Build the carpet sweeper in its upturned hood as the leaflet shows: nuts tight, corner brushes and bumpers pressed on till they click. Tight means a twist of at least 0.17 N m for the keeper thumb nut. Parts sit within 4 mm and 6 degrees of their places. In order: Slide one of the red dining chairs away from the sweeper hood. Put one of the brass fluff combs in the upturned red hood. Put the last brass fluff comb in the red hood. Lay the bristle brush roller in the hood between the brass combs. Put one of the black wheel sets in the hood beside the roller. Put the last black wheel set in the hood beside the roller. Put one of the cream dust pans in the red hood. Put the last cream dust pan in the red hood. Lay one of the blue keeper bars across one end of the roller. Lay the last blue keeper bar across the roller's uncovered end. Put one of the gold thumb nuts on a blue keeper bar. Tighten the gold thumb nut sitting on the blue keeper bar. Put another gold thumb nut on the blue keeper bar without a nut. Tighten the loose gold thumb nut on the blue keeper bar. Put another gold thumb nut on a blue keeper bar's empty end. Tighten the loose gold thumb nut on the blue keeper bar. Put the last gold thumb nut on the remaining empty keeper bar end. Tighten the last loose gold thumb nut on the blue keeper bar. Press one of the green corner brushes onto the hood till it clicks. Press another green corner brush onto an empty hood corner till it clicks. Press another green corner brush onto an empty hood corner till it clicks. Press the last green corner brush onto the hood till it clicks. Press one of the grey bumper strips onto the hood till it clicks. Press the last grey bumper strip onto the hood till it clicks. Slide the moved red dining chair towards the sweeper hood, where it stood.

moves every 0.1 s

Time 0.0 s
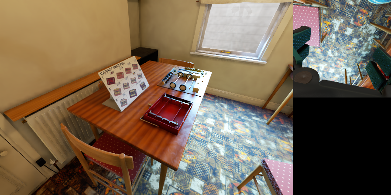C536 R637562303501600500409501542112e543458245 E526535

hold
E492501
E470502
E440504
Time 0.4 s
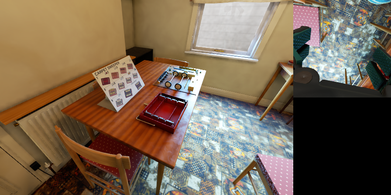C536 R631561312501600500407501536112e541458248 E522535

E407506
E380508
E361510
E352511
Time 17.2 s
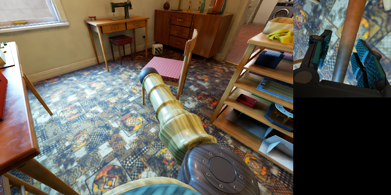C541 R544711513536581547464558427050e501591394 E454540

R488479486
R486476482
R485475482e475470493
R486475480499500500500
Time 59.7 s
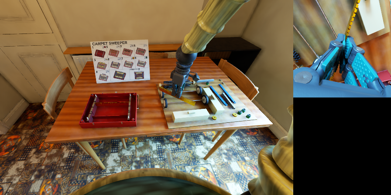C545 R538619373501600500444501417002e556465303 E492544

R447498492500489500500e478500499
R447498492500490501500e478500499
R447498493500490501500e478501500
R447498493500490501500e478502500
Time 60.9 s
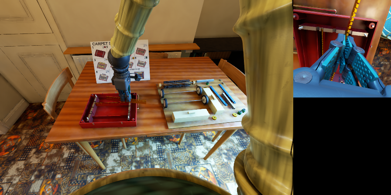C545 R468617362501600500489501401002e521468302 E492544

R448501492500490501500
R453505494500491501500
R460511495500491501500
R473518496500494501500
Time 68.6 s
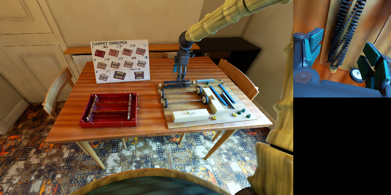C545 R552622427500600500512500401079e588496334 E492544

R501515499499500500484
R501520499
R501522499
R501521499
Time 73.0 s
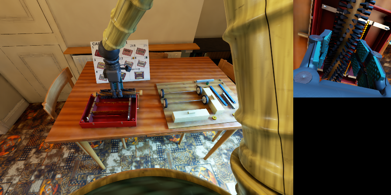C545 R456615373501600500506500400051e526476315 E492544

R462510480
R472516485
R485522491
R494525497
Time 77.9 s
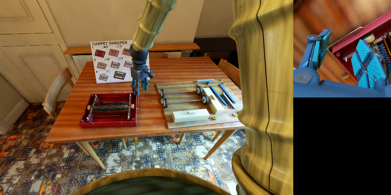C545 R491620385499600500424499435054e528473313 E492544

R537498514500518499500
R538498515500518499497
R539498516500517499500
R541500516500517499500
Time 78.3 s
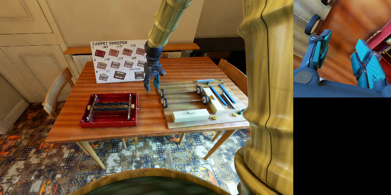C545 R508619392500600500409500458051e532473314 E492544

R541501516500518500500
R535503513500517500500
R524505509500515499500
R513506505500510499500
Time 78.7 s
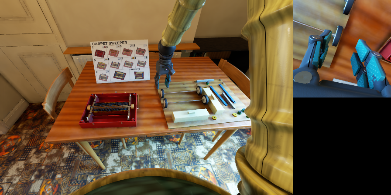C545 R522620398499600500401499483051e536475317 E492544

R505507503500505499500
R503506501
hold
hold
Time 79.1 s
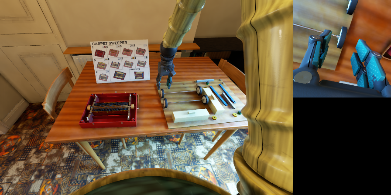C545 R524623398500600499401500487051e535476319 E492544

hold
hold
R500506501501500500483
R500512501501500500472
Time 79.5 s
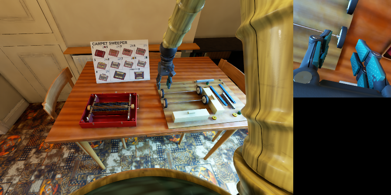C545 R524623399500600500401500487045e535476319 E492544

R500516501
R500517501
R499517500
R499515500
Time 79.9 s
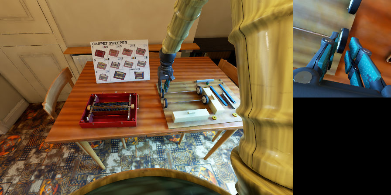C545 R524631399500600500401500487023e534480324 E492544

R500512500
R500510500
R500505499
hold
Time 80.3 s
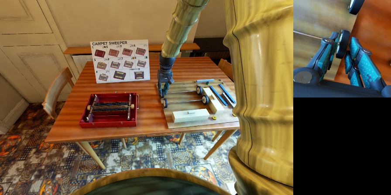C545 R524635399500600500401500487023e534482326 E492544

R500499500
R500500500500500500477
hold
hold
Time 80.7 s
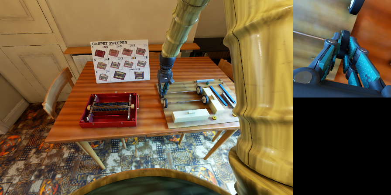C545 R524635399500600500401500487011e534483326 E492544

hold
hold
hold
R500491500
R500482500
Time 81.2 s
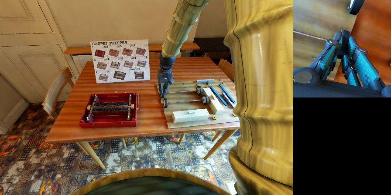C545 R524634399500600500401500487011e535482325 E492544

R500472499
R498466499
R492464499
R484467497500501499500
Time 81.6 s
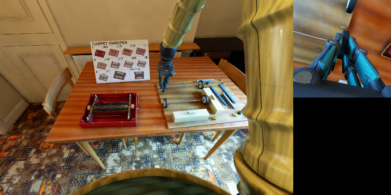C545 R523620399500600501401500487011e535475317 E492544

R469475494
R455483492500501500500e469495483
R449490491
R447494490
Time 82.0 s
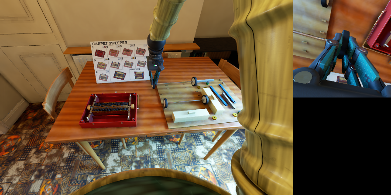C545 R506612395500600501401500489011e524472309 E492544

R448497490500501500500
R448498490e476504493
R448497490e486503497
R449496490500501500500e494503502
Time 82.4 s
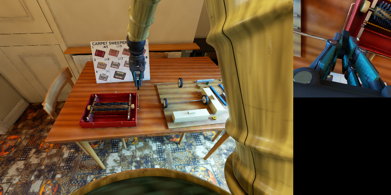C545 R483611391500600501400500491011e513473306 E492544

R448497490e499504506
R448497491e497506507
R448497490500501500500e493507506
R448496490e492508508
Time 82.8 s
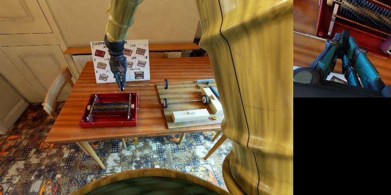C545 R460610386501600501400501492011e510476308 E492544

R448496490500501501500e492510510
R448497491e495512514
R448497491500501501500e493514514
R449498490e490516514
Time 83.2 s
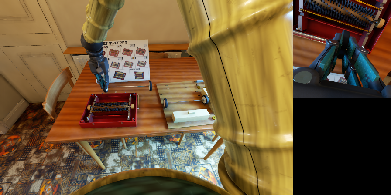C545 R436609381500600500400500494011e506481313 E492544

R450501490500501500500e488518515
R454505492e490521520
R464512494e493522521
R476518496500501501500e490519515
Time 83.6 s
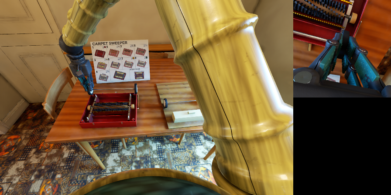C545 R417612378501600500400501495012e502490321 E492544

R488523497e494517514
R496524498e500516516
R500521500e500513512
R501514500e497508506
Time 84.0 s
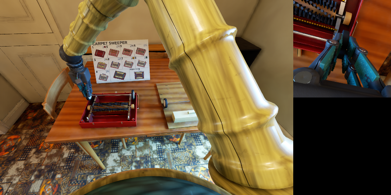C545 R413622377499600500400499496011e500497326 E492544

R500506499
hold
hold
R500505500500499499500
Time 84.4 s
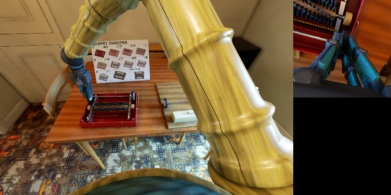C545 R413624377499600500400499496011e500497327 E492544

R499511499
R499514499500499499500
R500514499
R500513499500500499500e498509507
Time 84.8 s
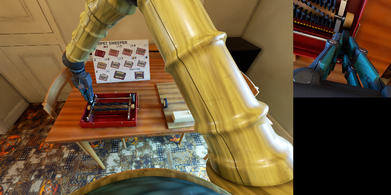C545 R413630376500600500400500494011e498500328 E492544

R500511500e502509509
R500509500e503508509
R500507500e503507507
R500505500
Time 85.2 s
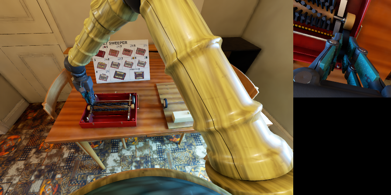C545 R413634376500600500400500494011e499504332 E492544

R500504500
R500502500
hold
hold
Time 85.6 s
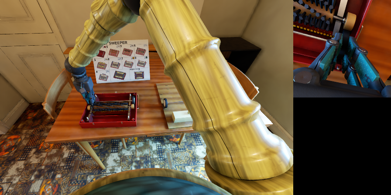C545 R413635377501600500400501494011e499505333 E492544

R501500500500500500510
R501500500500500500508
hold
hold
